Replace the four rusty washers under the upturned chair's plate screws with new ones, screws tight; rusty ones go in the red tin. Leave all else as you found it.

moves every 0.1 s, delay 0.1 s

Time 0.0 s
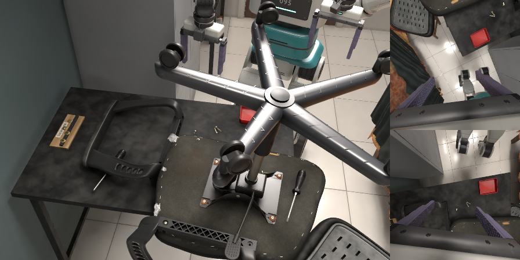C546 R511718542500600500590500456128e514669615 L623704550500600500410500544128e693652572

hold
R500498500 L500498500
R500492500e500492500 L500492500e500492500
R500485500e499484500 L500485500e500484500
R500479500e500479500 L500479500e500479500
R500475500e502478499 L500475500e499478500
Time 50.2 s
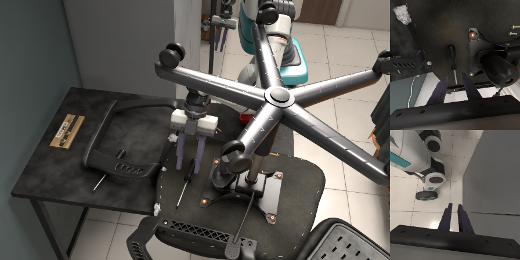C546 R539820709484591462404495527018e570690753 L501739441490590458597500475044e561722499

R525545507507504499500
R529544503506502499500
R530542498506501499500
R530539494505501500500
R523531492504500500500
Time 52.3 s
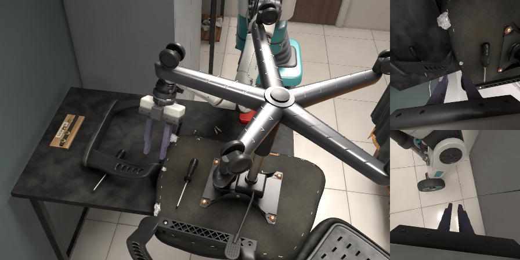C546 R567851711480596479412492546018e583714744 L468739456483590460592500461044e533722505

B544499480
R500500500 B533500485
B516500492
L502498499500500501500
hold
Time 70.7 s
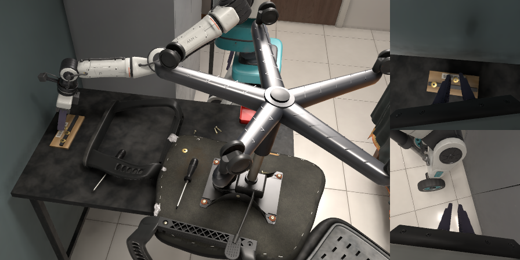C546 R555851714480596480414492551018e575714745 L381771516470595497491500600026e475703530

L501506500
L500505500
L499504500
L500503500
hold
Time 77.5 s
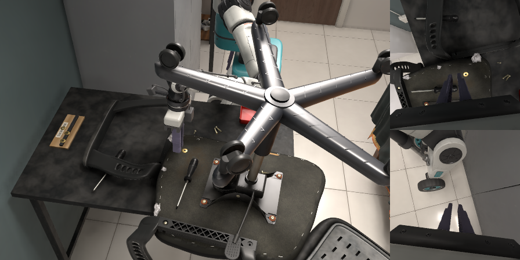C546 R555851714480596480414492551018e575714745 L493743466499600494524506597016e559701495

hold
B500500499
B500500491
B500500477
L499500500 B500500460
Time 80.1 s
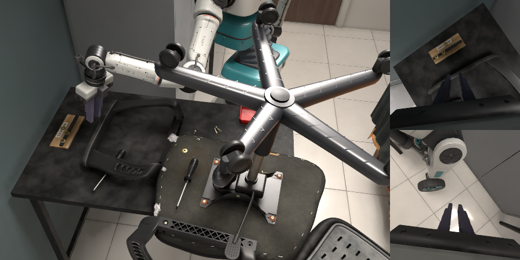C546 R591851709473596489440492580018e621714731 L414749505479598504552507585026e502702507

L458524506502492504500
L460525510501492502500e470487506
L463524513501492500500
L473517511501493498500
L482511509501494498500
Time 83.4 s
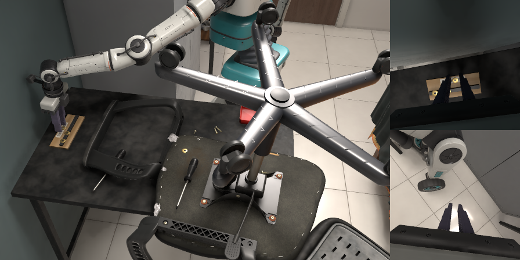C546 R591851709473596489440492580018e621714731 L379774517491600501517500598026e457697535

hold
L500502500500500500490
hold
hold
hold
hold
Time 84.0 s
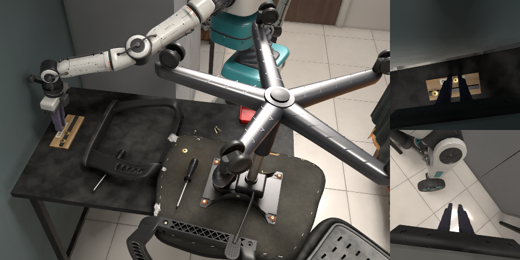C546 R591852709473596489440492580018e621714731 L379774517491600502517500598018e457697535

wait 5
L500501500
L500498500
L500493500
L501486499
L500479499
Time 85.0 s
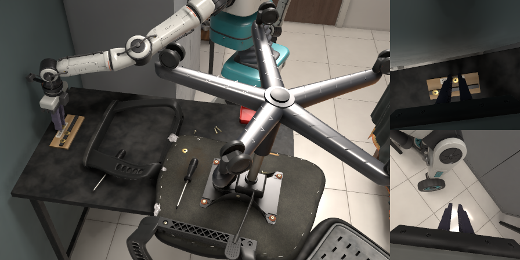C546 R591851709473596489440492580018e621714731 L379770517491600501517500599018e458696533

L500474500
L502468500
L505463500
L510467500
L518478500e520483472
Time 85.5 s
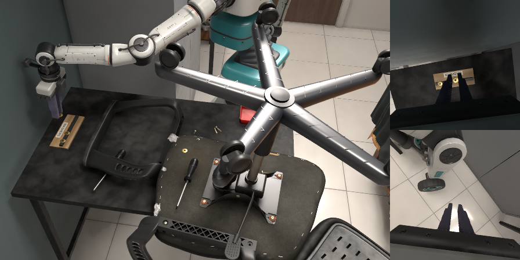C546 R591851709473596489440492580018e621714731 L380755517490600501517501599018e460692528

L523486500e527470466
L523491500e525454470
Re500500500 L520496504e516442481
L518499505
L518500506e505438503
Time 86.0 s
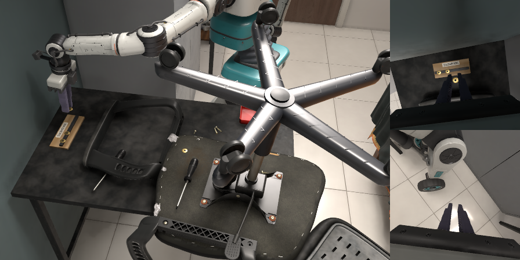C546 R591851709473596489440492580018e621714731 L392749518491600501518501598018e472666514

L519499501e506456504
L519499499e509471501
L519500499
L513500500
L505500500
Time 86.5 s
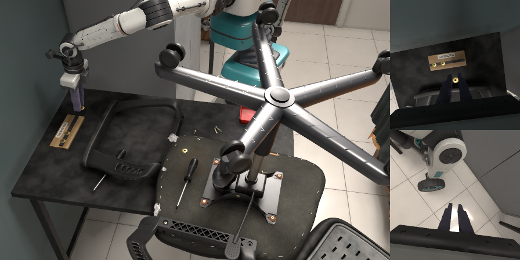C546 R591851709473596489440492580018e621714731 L402749518491600501517500599018e475650515

hold
hold
B500500501
B500500508
B500500521
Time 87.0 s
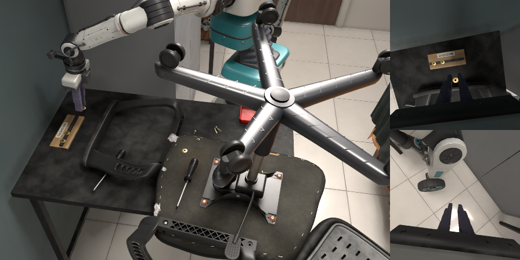C546 R590851709473596489439492579018e620714731 L403749517491600501516500599018e477649514

L501500499 B500500537
R499500500 B500500551
L500500499 B500500561
L500500499 B500500566
B500500567
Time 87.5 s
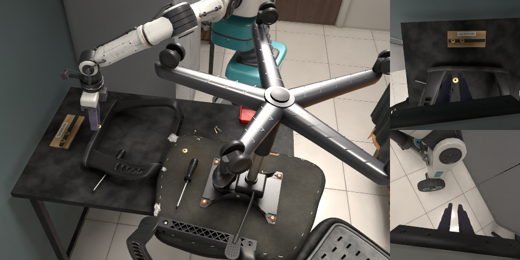C546 R572851713476596484425492566018e597714741 L427749488491600500497500600018e500649500

B500500564
B500500556
B500500545
B500500531
L500500501 B500500515
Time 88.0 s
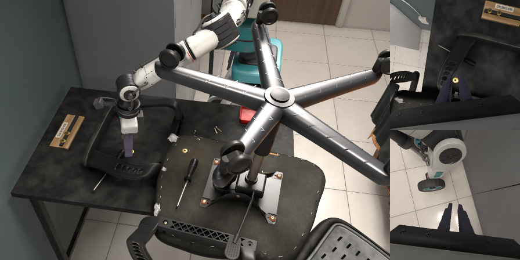C546 R554851713480596480414492550018e573714746 L455749464491600498477500597018e525649490

R501500501 L499500501
L499500501
hold
hold
R500500500 L491510504496497498500
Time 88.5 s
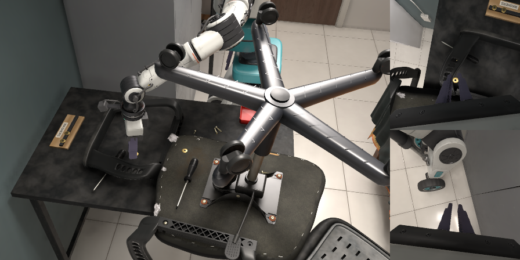C546 R554851714480596479413492549018e573714746 L456749464491600498477500597018e525649490

L483520508492494496500
L485521509493493496500
L490514506495493497500
L492510504496494498500
L492509504496494498500
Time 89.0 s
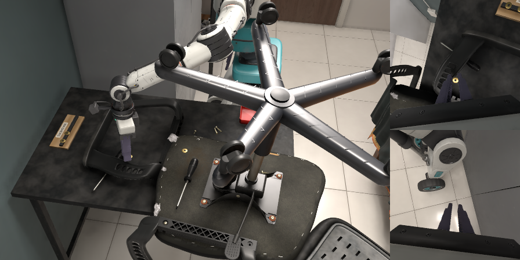C546 R554851714480596479413492549018e573714746 L450757467499599487467512594018e519659489

L493510506497492497500
L498510509498489496500
L505508511500486495500e478489511
L515501508503484496500
L523496505505484497500
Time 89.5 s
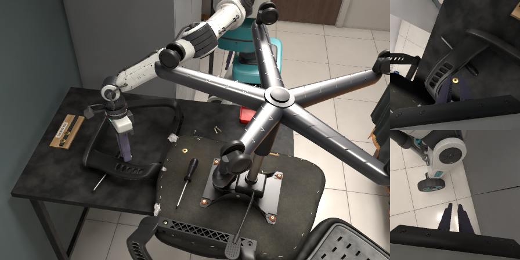C546 R553851714480596479413492549018e573714746 L449761471509598484449518584018e508659493

L527496503506486498500e523506490
L526496503505489499500e521500492
L527497503503489499500e518490496
L529499502502488500500
L531501501501487500500
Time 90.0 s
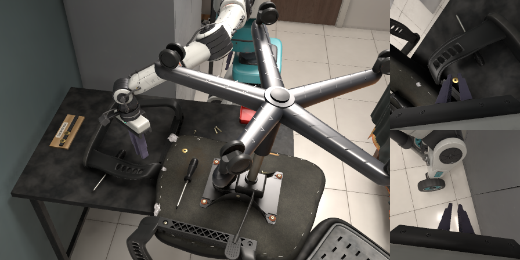C546 R554852714480596479413492549018e573714746 L465760473513599496428512569018e520655490

L534504500499486501500
L535508499497485503500
L535510499495484504500
L534509499493484504500
L546505496493485502500
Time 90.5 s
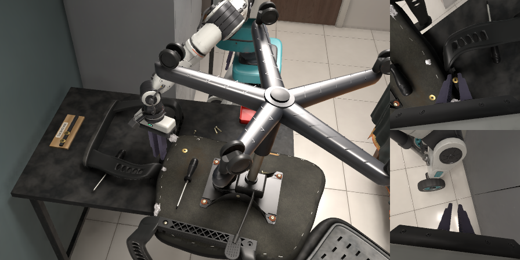C546 R554852714480596479413493549018e573714746 L477762474503600492411506545018e525639494

L561499492495486500500
L568487487498488498500
R500499500 L561473482501491498500
L547471485502494497500
L535476490503497496500
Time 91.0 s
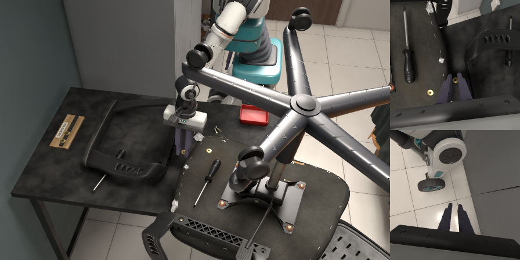C546 R553851714480596479413492549018e572714746 L503753470497600492403499525018e542626501

L513490496
R501500500 L503503498
L499508500
L499507499
L501504499
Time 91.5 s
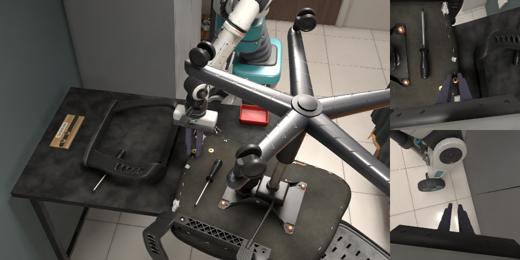C546 R554851714480596479413492549018e573714746 L505753469499600494403500525018e544626500

L501503499
R499500500
L500501499
hold
R500500500
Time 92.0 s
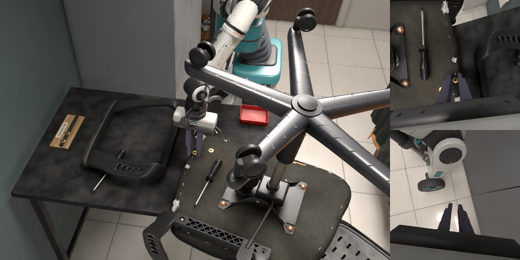C546 R553851714480596479413492549018e573714746 L506754469499600494403500525018e544627500

hold
hold
hold
hold
L500500501
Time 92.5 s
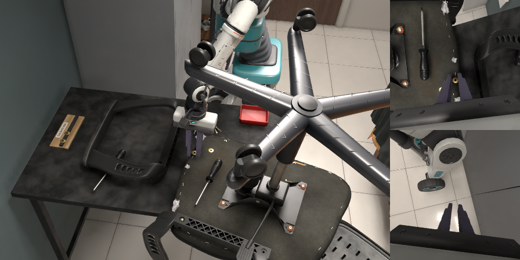C546 R553851714480596479413492549018e573714746 L506754469499600494403500525018e544627500

hold
hold
L501495498501498500500
L504491496501496499500
L509492494500494497500
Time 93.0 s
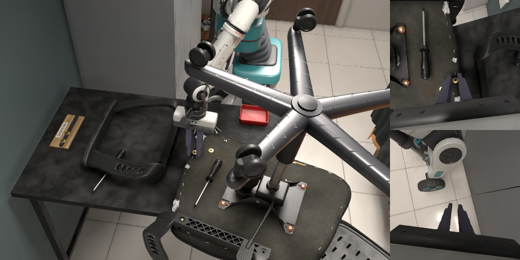C546 R553851714480596479413492549018e573714746 L506752469499600494403500523018e544627500

L511494492500492496500
L513497490501490496500
L513499490501490496500
L510502492501493497500
L506504495501495497500
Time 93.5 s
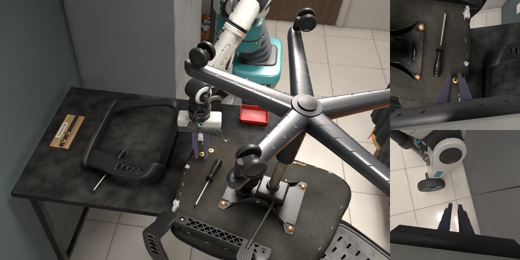C546 R553851714480596479413492549018e573714746 L513750464507600496400507506018e544627500

L503505498e493502498
L501505500
L500504500
L500504500
hold
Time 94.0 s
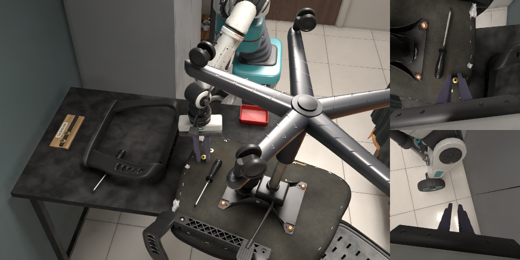C546 R553851714480596479413492549018e573714746 L513753463509600497400509504018e542628499

L500502500
hold
hold
hold
L500500500500500500508
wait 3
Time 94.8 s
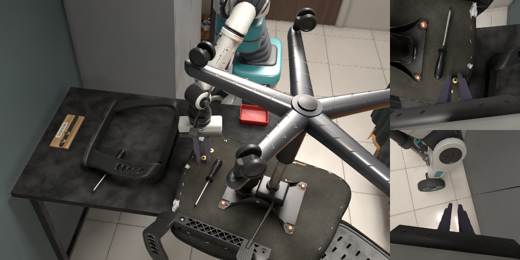C546 R553851714480596479413492549018e573714746 L514754463509600497401509504021e541628499

hold
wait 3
L500498500
L500494500
L500490500
L500486500
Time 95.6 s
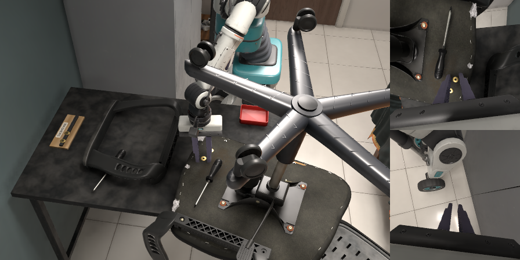C546 R553851714480596479413492549018e573714746 L513752463509600497401509504026e542628499

L492486502500498502500
L479489506501497504500
L467492510502496506500
L460493513502494507500
L458493516503494507500
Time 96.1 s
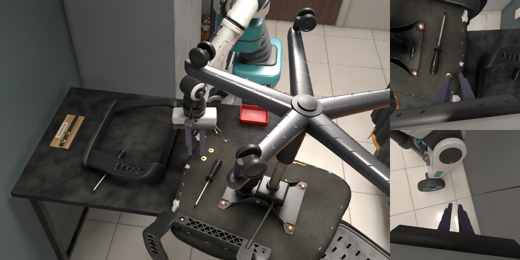C546 R553851714480596479413492549018e573714746 L503746466502600499400502499026e543626501

L458494519504495507500e491502498
L458496521504496507500
L459497523505496507500
L460497525505496507500
L461498526506497506500
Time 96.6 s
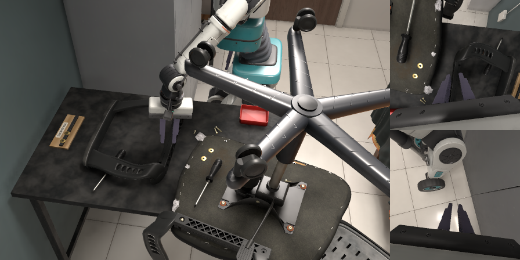C546 R553851714480596479413492549018e573714746 L482743476491599505401491490026e539627500

L463499528506497505500
L464501530507497505500
L465501532507498505500e487510495
L466501532507499505500e486510496
L467501533507499504500
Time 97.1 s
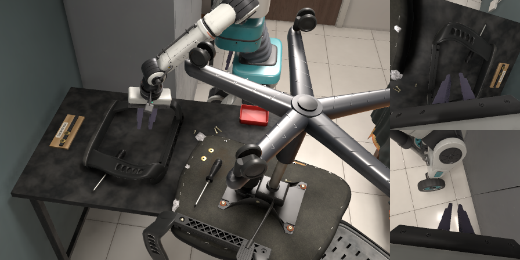C546 R553851714480596479413492549018e573714746 L461743492480597516403483483026e532632497

R500500500 L468501534508499504500
L469501534508500504500
L470501535508501504500
L470500535508502504500
L469499535508503504500
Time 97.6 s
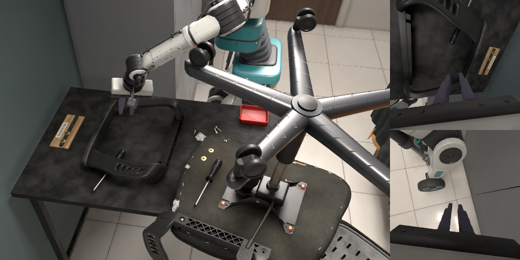C546 R554851714480596479413492549018e573714746 L442744512473591531404479480026e523644492

L469498533508505505500e486527494
L471496530507507506500e485527496
L472494526506509507500e487527497
L474491520504512508500e486521500
L476489512503514510500e485511503
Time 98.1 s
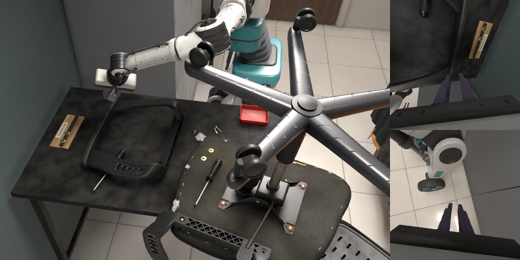C546 R553851714480596479413492549018e573714746 L427742528470585544405473488026e516656491

L482489504502515511500
L490489498500515511500
L499490493499515511500
L505490491499515511500
L510491491499514512500
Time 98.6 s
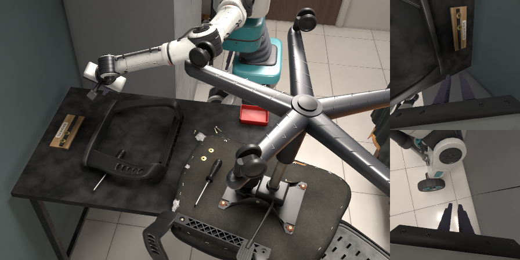C546 R553851714480596479413492549018e573714746 L420736528469578555413453516026e514662490

L514491494500513513500
L515490499500511514500
L513488501499509515500
L511488500498506516500
L509488498497503517500
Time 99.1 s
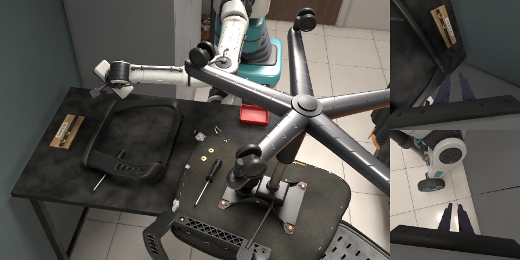C546 R554851714480596479413492549018e573714746 L427730526461569561434433534026e530690488

L507487495496498517500
L505488493496495516500e530528509
L503490490496491514500
L503493488496488512500
L503496490498489508500
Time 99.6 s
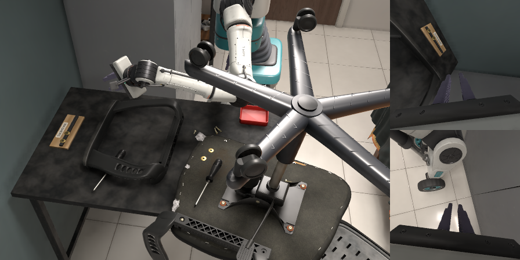C546 R554851714480596479413492549018e573714746 L430723522436559550453419536026e546707494

L502498493499492505500
L501500496500496502500
hold
hold
hold
